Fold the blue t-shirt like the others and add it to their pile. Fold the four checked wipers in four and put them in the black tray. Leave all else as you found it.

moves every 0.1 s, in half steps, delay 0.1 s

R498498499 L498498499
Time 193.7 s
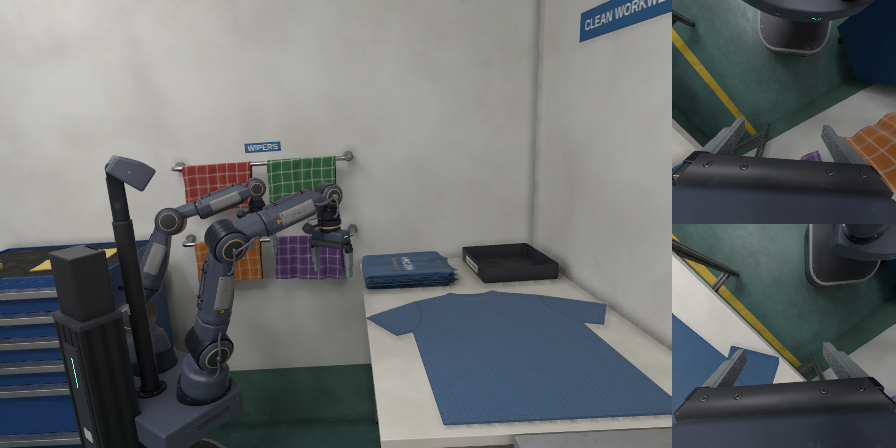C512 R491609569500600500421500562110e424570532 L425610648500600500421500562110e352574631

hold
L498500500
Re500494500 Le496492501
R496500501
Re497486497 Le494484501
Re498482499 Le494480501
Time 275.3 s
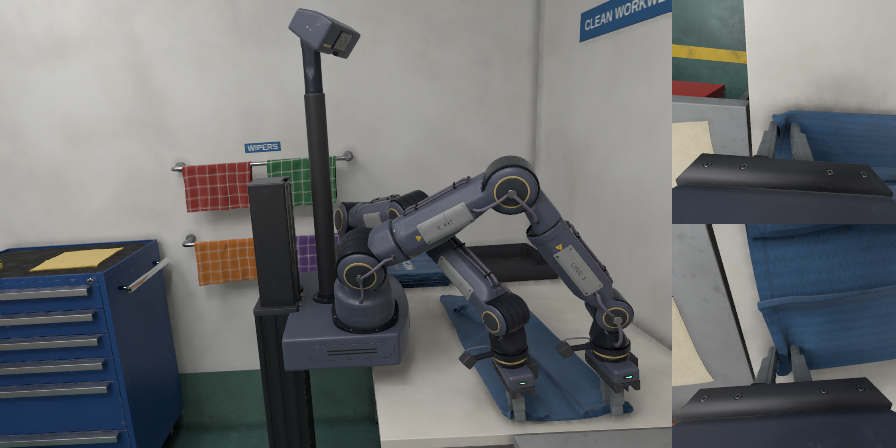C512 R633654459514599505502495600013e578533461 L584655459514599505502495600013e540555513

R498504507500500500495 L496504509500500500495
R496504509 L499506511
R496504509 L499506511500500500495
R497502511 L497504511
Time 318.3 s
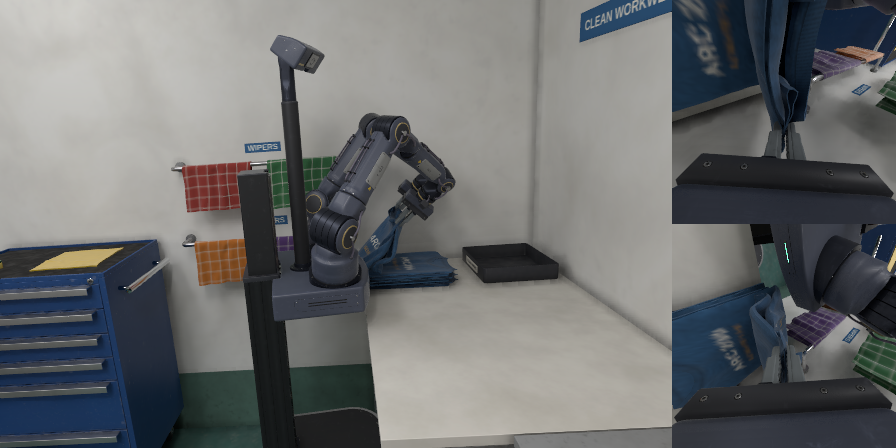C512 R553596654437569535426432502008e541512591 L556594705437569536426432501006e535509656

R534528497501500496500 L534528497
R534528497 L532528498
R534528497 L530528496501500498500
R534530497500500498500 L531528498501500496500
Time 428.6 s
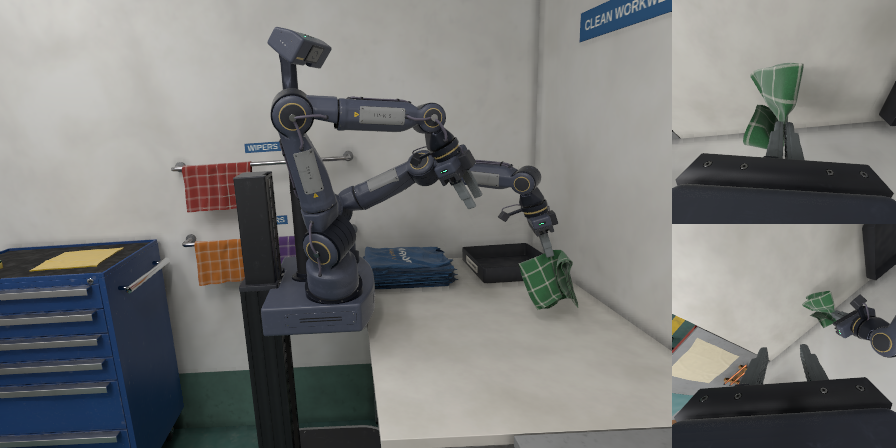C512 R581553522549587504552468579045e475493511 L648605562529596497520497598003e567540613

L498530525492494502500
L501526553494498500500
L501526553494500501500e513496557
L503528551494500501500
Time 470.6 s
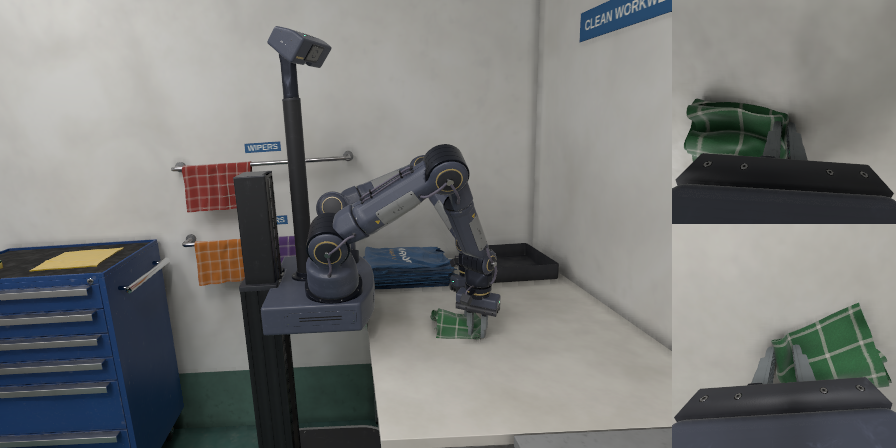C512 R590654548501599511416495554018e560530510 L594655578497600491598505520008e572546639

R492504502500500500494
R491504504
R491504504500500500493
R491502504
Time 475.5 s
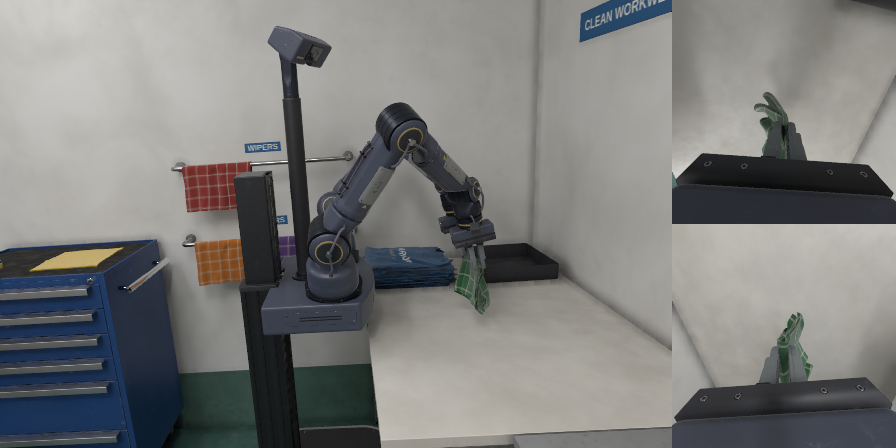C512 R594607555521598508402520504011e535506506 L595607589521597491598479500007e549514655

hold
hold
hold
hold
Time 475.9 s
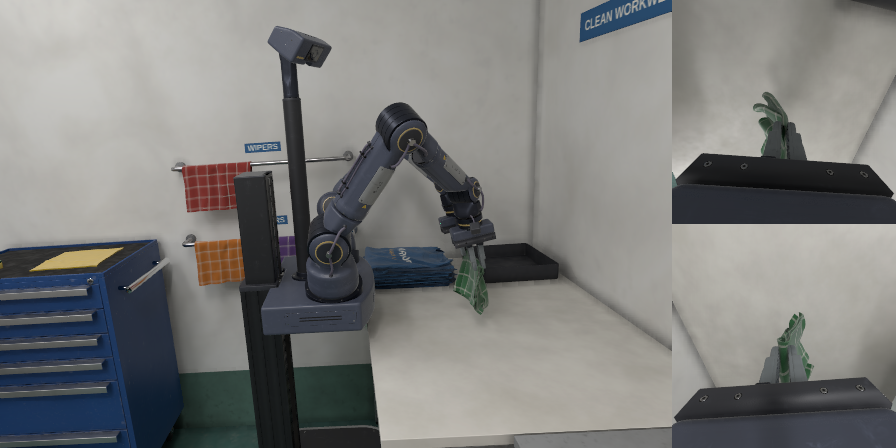C512 R594607555521598508402520504011e535506506 L595607589521597491598479500007e549514655

hold
hold
hold
hold
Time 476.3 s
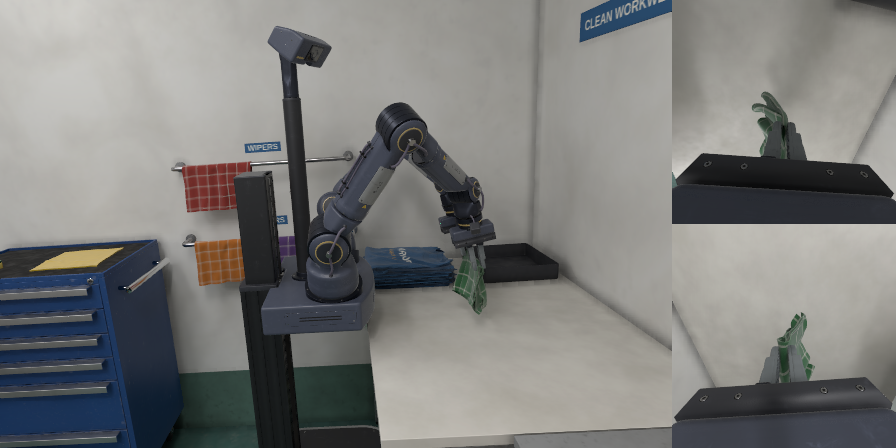C512 R594607555521598508402520504011e535506506 L595607589521597491598479500007e549514655

hold
hold
R502498500 L502500501
R524500498500500494500 L525500500499498494500
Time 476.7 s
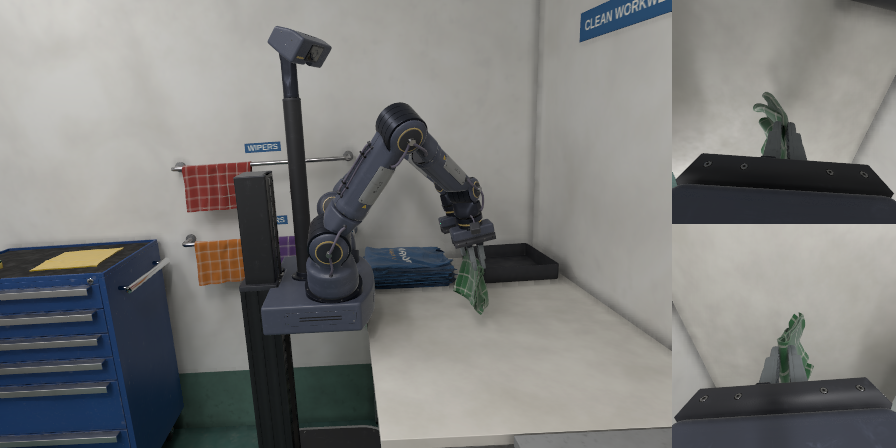C512 R594607555521598508402521504011e535506506 L595607589521597491598479500007e549514655

R548502496501500487500 L549502498499498490500
R559506495500500485500 L559506495501498487500
R556508492499502488500 L554510492500500485500e522520488
R549510491498502486500 L547512492498500486500
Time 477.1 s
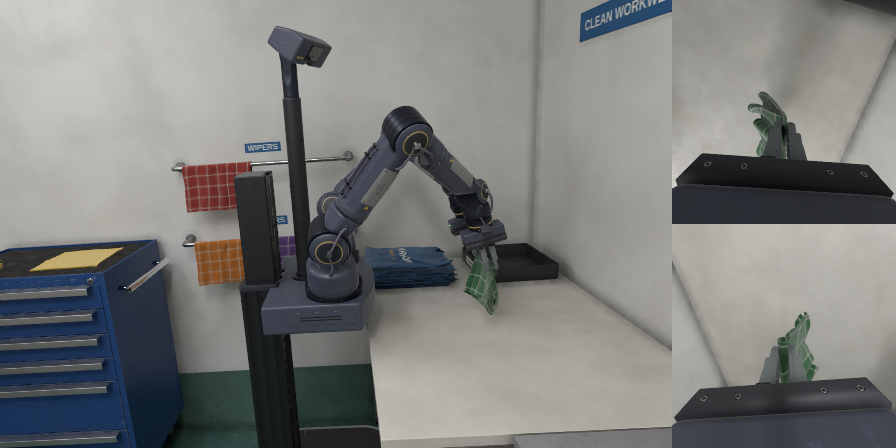C512 R606609554529595508404529504011e539509507 L607609588529595491596471501007e553517652

R545512490500500485500 L546514492498498486500
R541516490500500485500 L541516491501498487500
R536522489501502487500 L536522489501498487500
R531530486499502488500 L531530486499500488500
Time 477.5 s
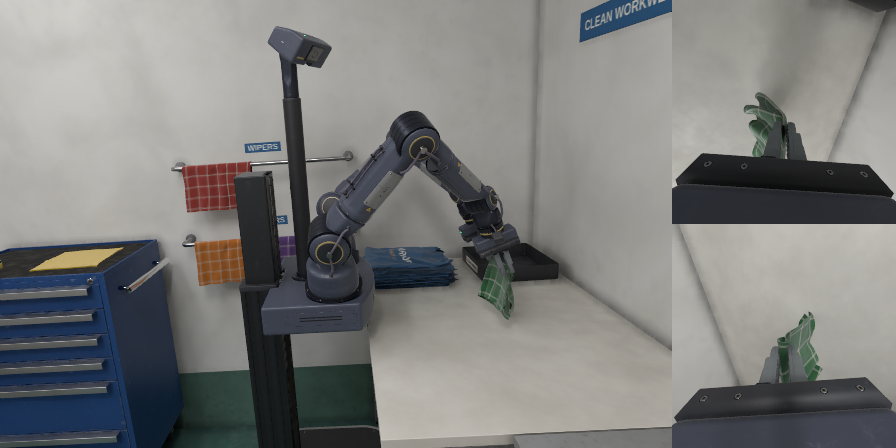C512 R616613552538592508408538505011e543512509 L616613586538592492593462502007e557521648

R523536486499502490500 L523536486499500490500
R498534490500500494500e514510505 L498536490500500494500
R470530497e502498508 L470530497499500496500
R455528501500500498500e497490519 L455526501
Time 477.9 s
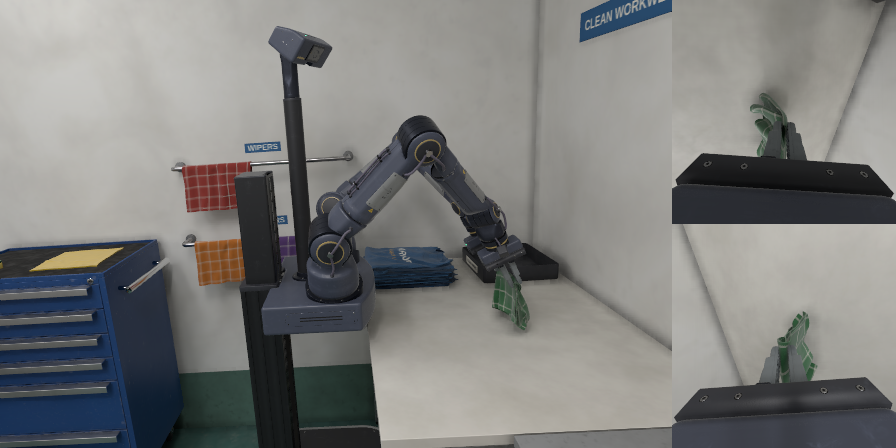C512 R616621549543590508410542505011e546513511 L617621583542590491591458502007e559523644

R455526503e497488528 L453526504500500498500
R457528501500502498500e498490532 L457528501501500498500
R457528501e499490535 L457528501
R457530501500500498500e501494537 L457528501500500498500
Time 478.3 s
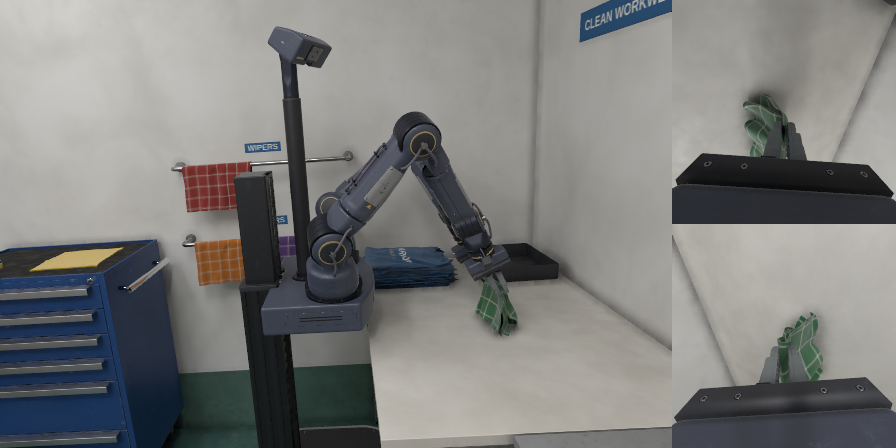C512 R607627550544589507410544506011e545510518 L607627583544590492590456502007e558521641

R457530501500500498500e508500523 L457530503
R455530501e513512495 L457530501500500498500
R454532499500502498500e518522473 L457530501
R457530501e520528466 L459528500501500498500
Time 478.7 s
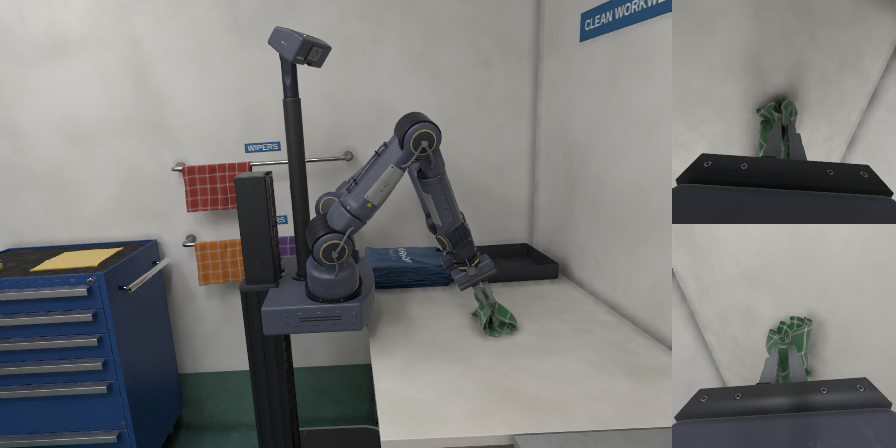C512 R598633550545589507411545505011e547512518 L599633584545589491589455503007e559522639

R457528503501500496500e522530465 L457530501
R457528503 L457530501500500498500
R457530503501500498500 L455528501499500496500
R457528501500500498500 L455528503
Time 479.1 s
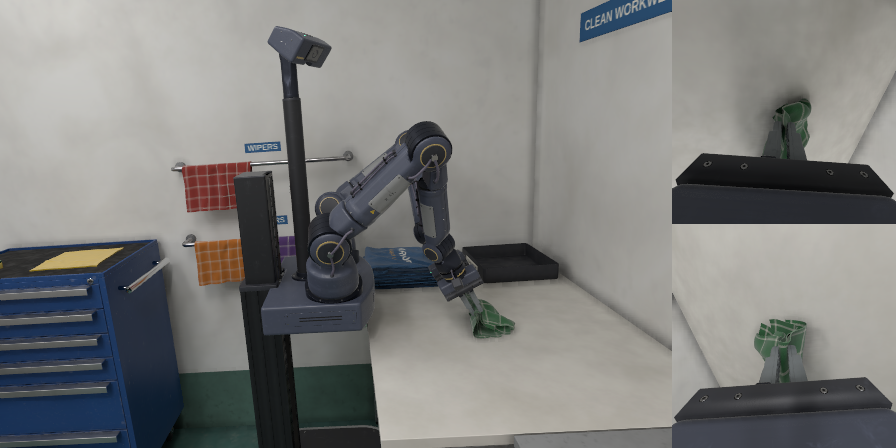C512 R589640550547588507412547506011e551519511 L590640584547588491588453503007e562526636

R457528501499500496500 L457528501500500498500
R455528501 L455528501501500498500
R455526501501500498500 L455526501501500498500
R455526501501500498500 L455526501499500496500
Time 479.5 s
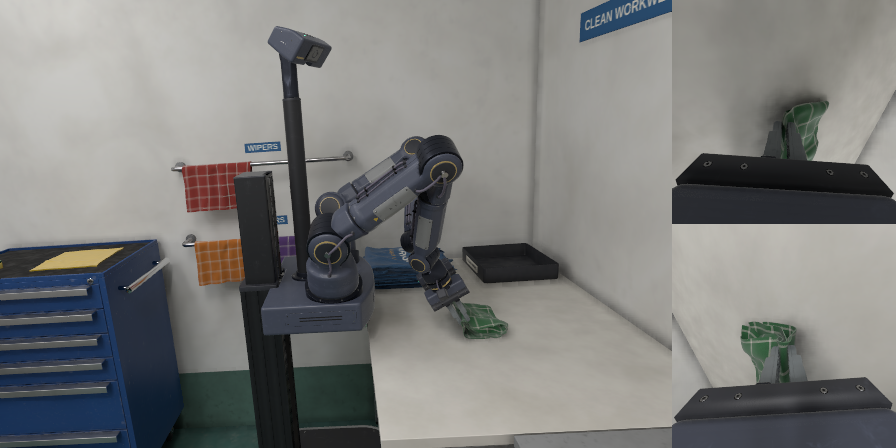C512 R581645550549587507413548506011e555525508 L582645584548587492588452503007e565530634

R459524502499500496500 L459524502
R474514503500500498500 L472516503
R490504501
hold
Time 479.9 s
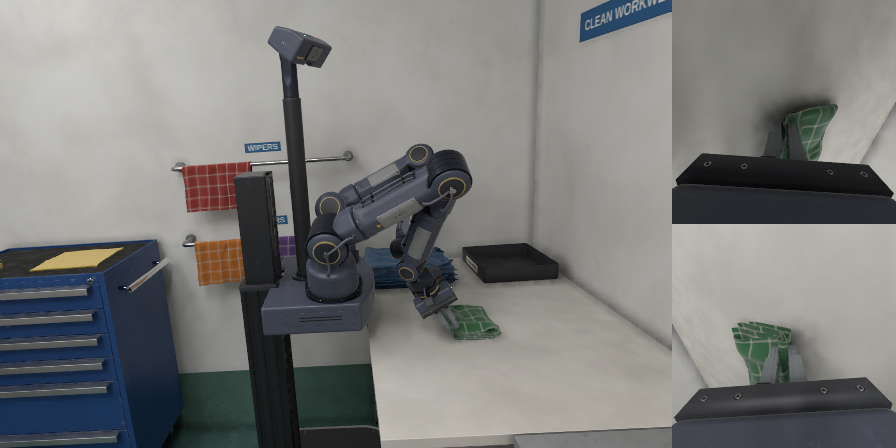C512 R574649550550586507414550506011e560533506 L575649584550586491587451503007e568536631

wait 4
L499500502
hold
hold
hold
R502496501500500500510 L502496500502500500505
R506494500500500500513 L506494500502500500517
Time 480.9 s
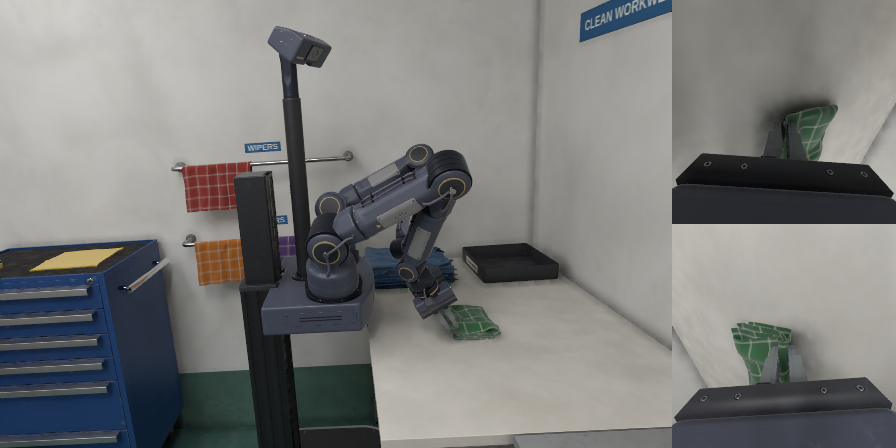C512 R574649550550586507413550506011e560533506 L575650584549587491587451503007e568536630

R508492500 L509494502
R508492500500500500525 L509494502500500500526
R508492500 L508492500
R508494500 L508492500
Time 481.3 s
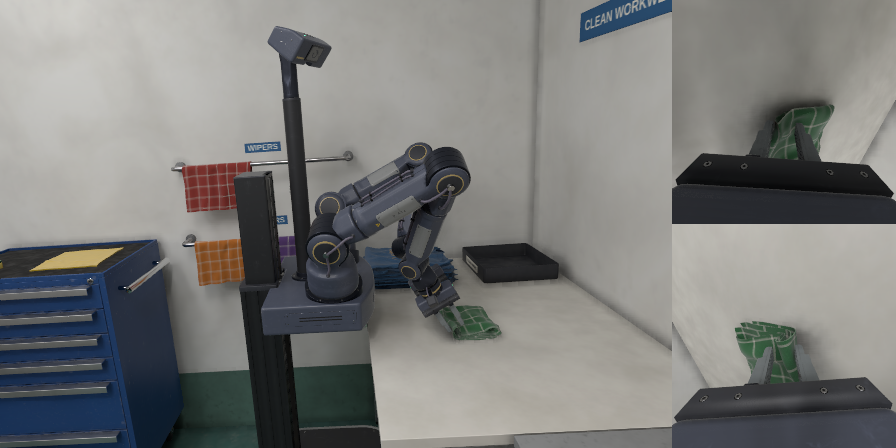C512 R577648550550586507413550506036e558531506 L577648584549587492587451503036e568534631

hold
R500498502
hold
R498496500 L498496500
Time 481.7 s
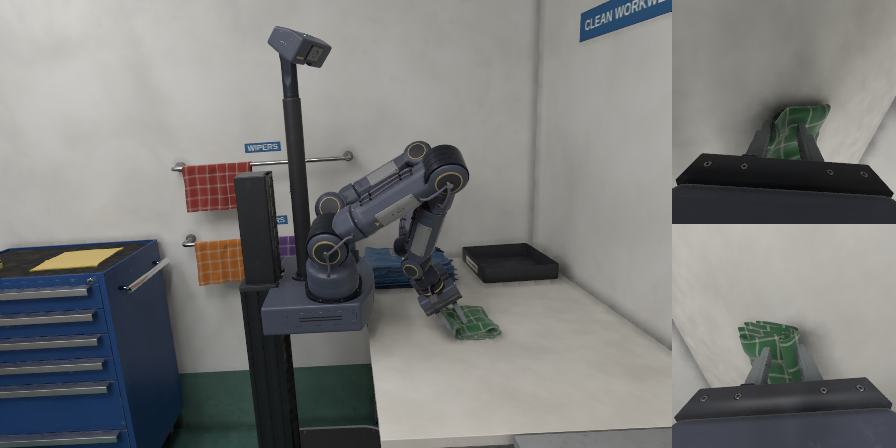C512 R578648550550586507413550506036e558530506 L578648584549587492587451503036e567534632

R494480500 L494482501
R487464499 L488464503
R485456500 L486456503
R485456498 L486454502
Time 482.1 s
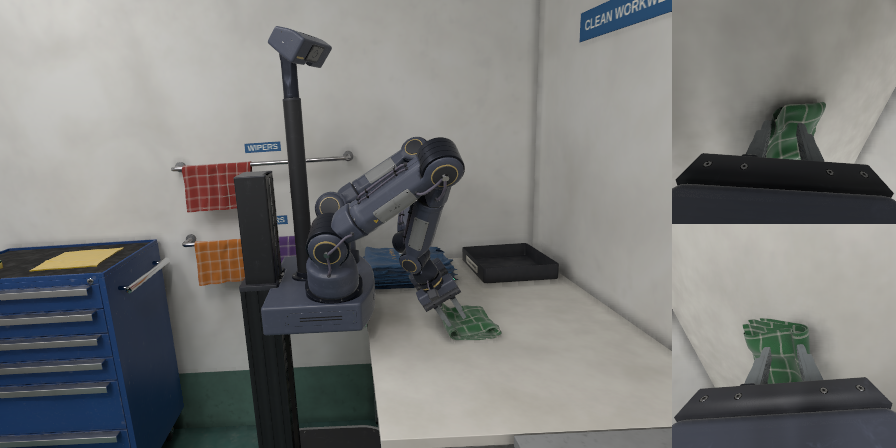C512 R576641550550586507413550506036e554524506 L577642585549587492587451503036e564528633

R487456499e459450510 L486456502
R489458499 L486460503
R492474500 L492474502
hold
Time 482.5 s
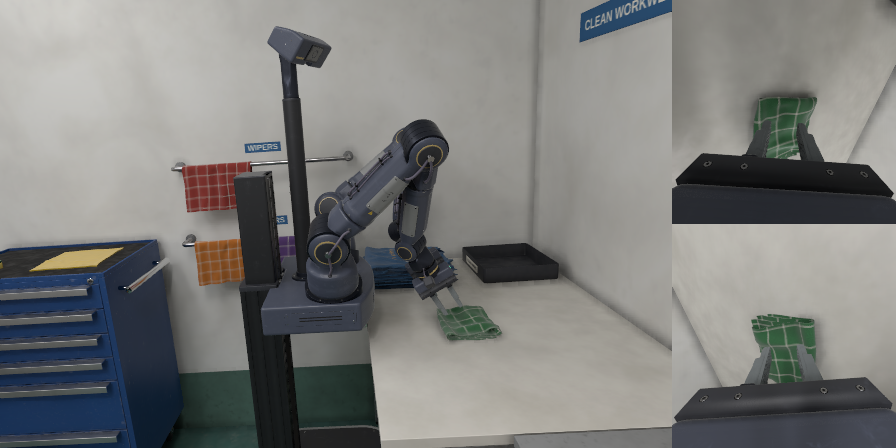C512 R574634550550586507413550506036e547516507 L575634585550586492587450503036e559522635

hold
hold
R522498498499500511500 L519496501499498511500
R543496497498500523503 L537494501499496521503
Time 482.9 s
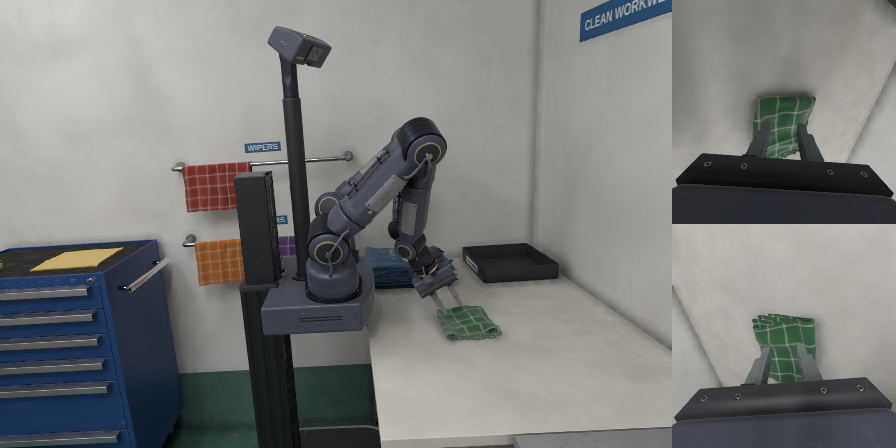C512 R576634549547588507412547506036e545513508 L576634585547588492588453503036e558520636

R544492501501498520500e479464555 L539494500499496521500
R532494502502498514500e486474557 L527496499498496515500
R525496500499500513500e493484553 L520496499499496513500
R525496500499500513500e500494533 L520498499499498513500
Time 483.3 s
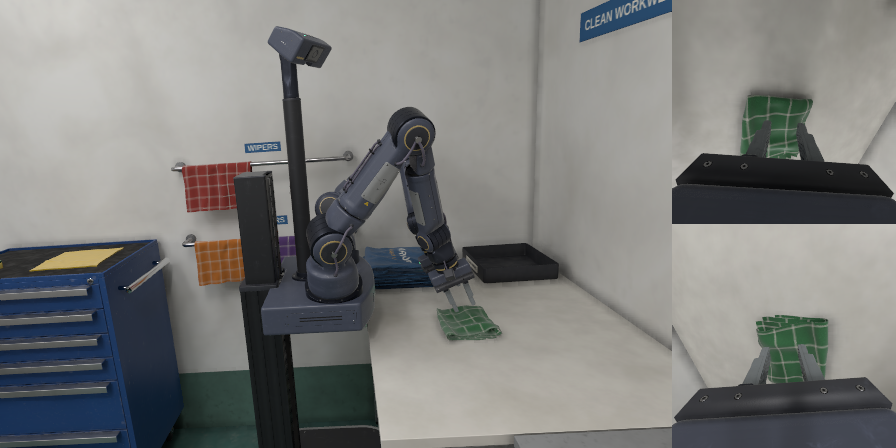C512 R584633549535593507406535505039e541507520 L583633585535593493594465506039e557519640

R531498500500498515500e514514484 L525498500500498515500
R539502500501498518500e528536439 L533500500499496519500
R543502499502498522500 L539500498499496521500
R546504501500498525500 L541504498500498523500
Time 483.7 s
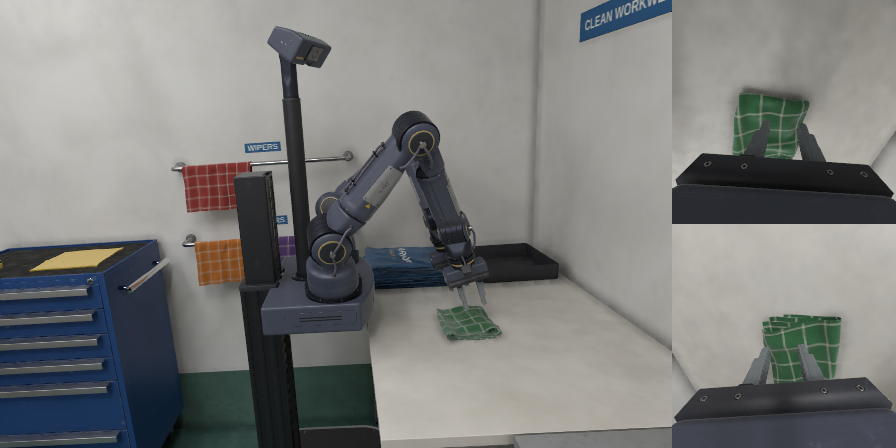C512 R592633549523597507403522504039e546513512 L590633585523597493597478509039e560523644

R550510502500498525500 L541510500498498523500
R550518502502498524500 L540518502498498523500
R550522502502498522500 L538522503497498521500
R551528499502498522500 L539528500497498521500
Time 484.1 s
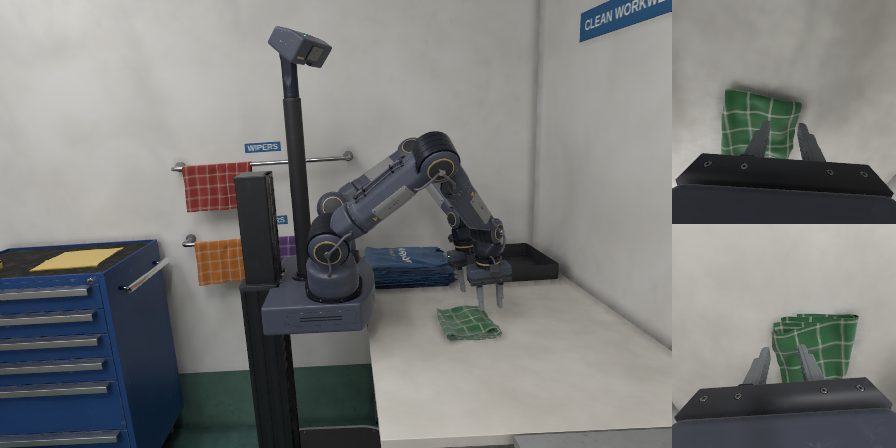C512 R603637549504600508400504503039e556527506 L599637585505599491599496511039e566535648

R544526501501498518500 L533528502499498519500
R523516500501498510500 L517516502499498511500
hold
hold
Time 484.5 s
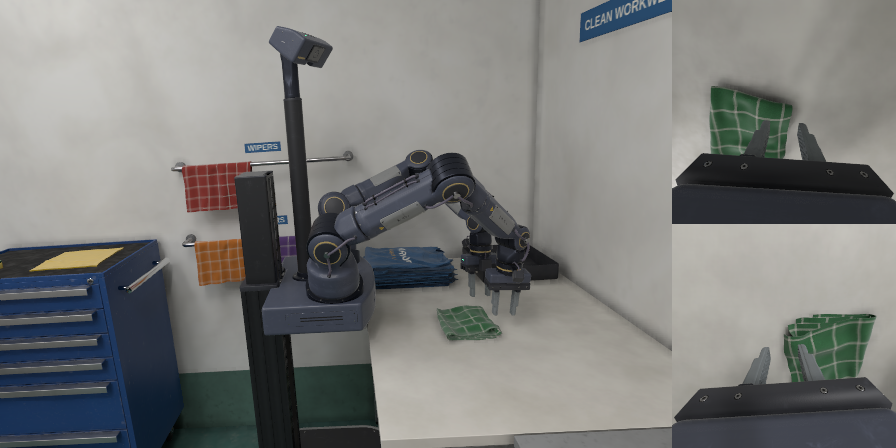C512 R610640549495599509400495501039e561535507 L604641585496599490599505512039e570542648

L498498500
R499504502 L500504500500502500500
R495518505 L499518502500504500500
R492532508 L497532505500506500500
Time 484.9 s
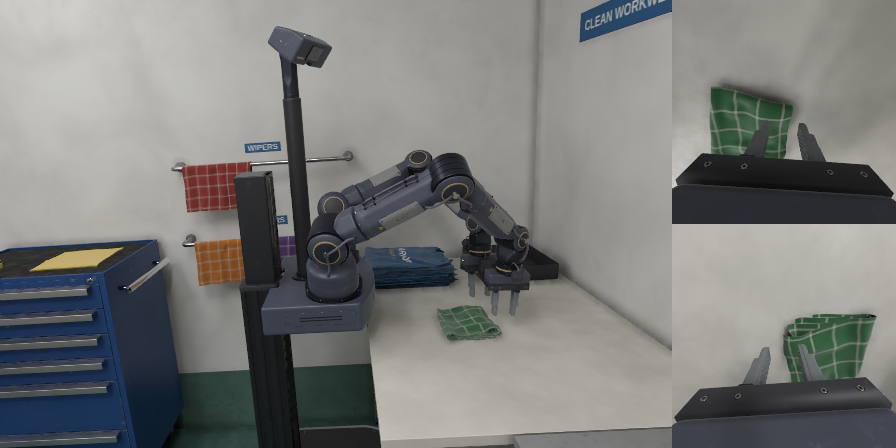C512 R609642550495599509400495501039e562536507 L604642585496599490599505510039e570543648

R489538507 L498538507500508500500
R489538507 L499536504500508500500
R488536509 L497536505502508500500
R490532509 L497532505502508500500
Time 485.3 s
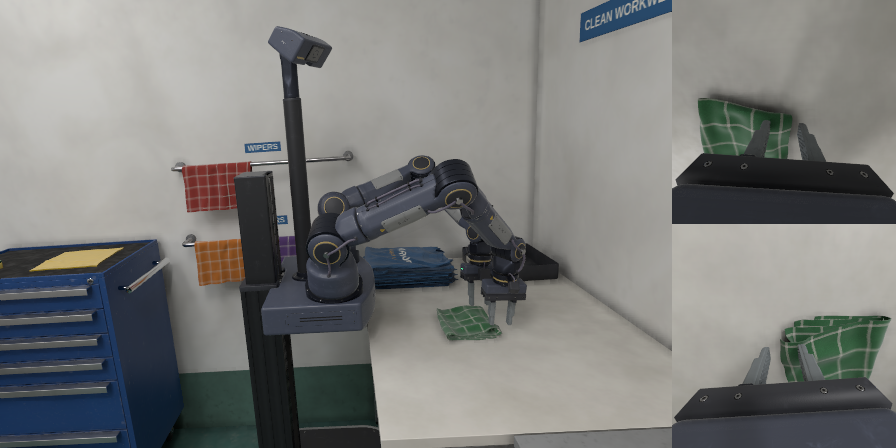C512 R607651552495599509400495501039e564540509 L604651586495599491600505505039e572548647

R493518504 L499518502
hold
hold
hold
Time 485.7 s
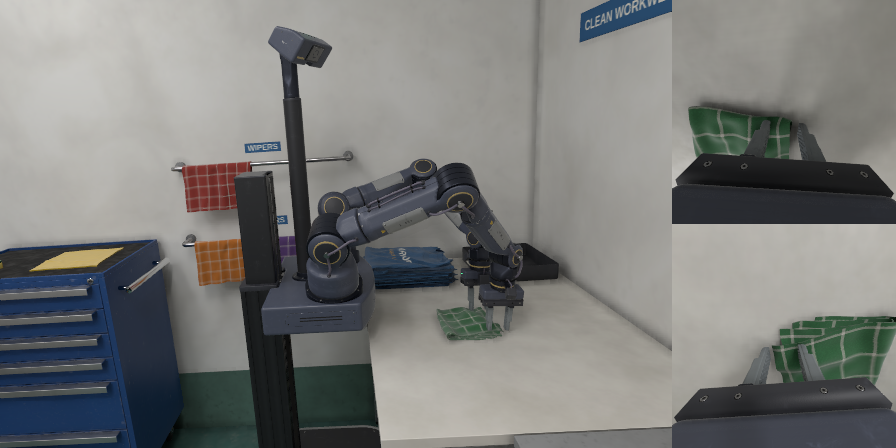C512 R607653552495600509400495502039e565541510 L604653586495600491600505503039e573550646

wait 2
R498500500 L498500500
R498502500 L498502500
R498504500 L498504500
R498504500 L498504500
R498506500 L498504499
